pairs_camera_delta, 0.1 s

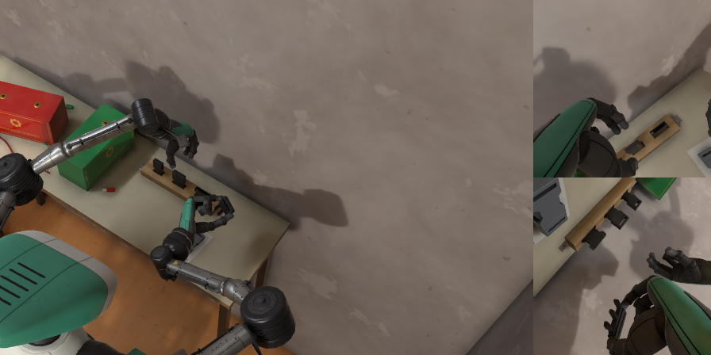R -109 75 1755, 89 -27 38, -44 -73 52, 29, tips 13 17 124, 15 75 125, 6 45 62, -11 43 56, -22 41 51. L -218 -49 1802, -9 70 70, -62 51 -60, 42, tips 15 -18 124, 24 -75 126, 6 -76 126, -10 -40 66, -22 -40 58. Camera 2455, 9 -57 -82

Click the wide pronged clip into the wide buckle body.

R: position x=-12 y=-9 z=-24 rotation rx=+1.1 ry=+4.0 rz=-11.8 grip=-15 thumb thumb_x=+1 thumb_y=+17 thumb_z=-3 index index_x=+2 index_y=-17 index_z=-3 middle middle_x=+0 middle_y=+0 middle_z=+0 ring ring_x=+0 ring_y=+0 ring_z=+0 little little_x=+1 little_y=-1 little_z=+1 | L: position x=+36 y=+11 z=-48 rotation rx=-3.7 ry=+1.4 rz=+2.0 grip=-1 thumb thumb_x=+0 thumb_y=+0 thumb_z=+0 index index_x=+0 index_y=+1 index_z=+0 ring ring_x=+0 ring_y=+0 ring_z=+0 little little_x=+0 little_y=+0 little_z=+0
